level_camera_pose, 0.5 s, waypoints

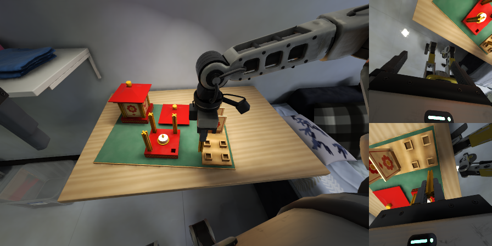R 58 329 267, 1 100 0, -5 0 -100, 16. L -257 146 91, 0 100 0, 94 0 33, 110. Base. Head -19 46. Camera 1235, 0 72 70, 100 0 0
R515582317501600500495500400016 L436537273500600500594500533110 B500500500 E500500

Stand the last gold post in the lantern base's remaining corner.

R491584319499600500495500400000
